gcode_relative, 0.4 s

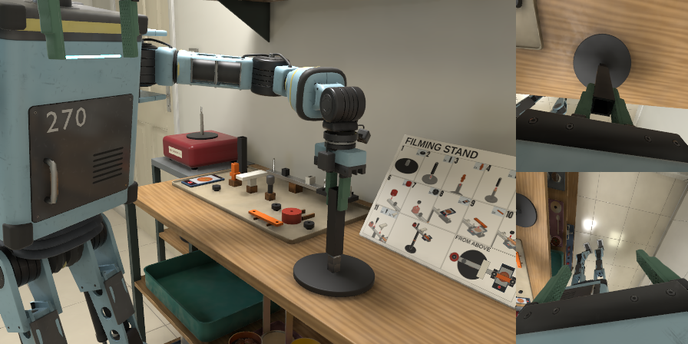R 373 -216 494, 0 0 -100, 0 -100 0, 110. L 561 228 178, 0 0 -100, 85 -52 0, 26. Base. Camera 838 -638 498, -46 85 -27, 88 48 0

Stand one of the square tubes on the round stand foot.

T2 G91 G1 X0.0 Y-0.1 Z-9.6 A0.0 B0.0 C0.0 S0.2
